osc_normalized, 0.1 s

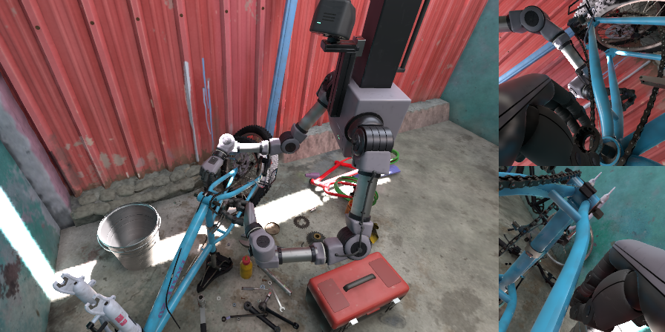R 609 8 446, 27 33 -90, 38 83 41, 0, tips 14 39 125, 21 49 125, 5 49 125, -11 41 63, -27 37 58. L 506 232 543, 89 -46 0, 46 89 0, 32, tips 14 -22 124, 22 -69 126, 5 -70 125, -12 -43 56, -28 -40 51. Base. Camera 444 940 1335, -2 -77 -64, -100 1 1

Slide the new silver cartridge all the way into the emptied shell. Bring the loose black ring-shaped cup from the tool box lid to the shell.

[0.000, 0.000, 0.000, 0.000, 0.000, 0.000, 0.99, 0.000, 0.000, 0.000, 0.000, 0.000, 0.000, 0.000, 0.000, 0.000, 0.000, 0.000, 0.000, 0.000, 0.000, 0.000, 0.017, -0.013, -0.004, 0.000, 0.000, 0.000, 0.64, 0.000, 0.000, 0.000, 0.000, 0.000, 0.000, 0.000, 0.000, 0.000, 0.000, 0.000, 0.000, 0.000, 0.000, 0.000, 0.000, 0.000, 0.000]
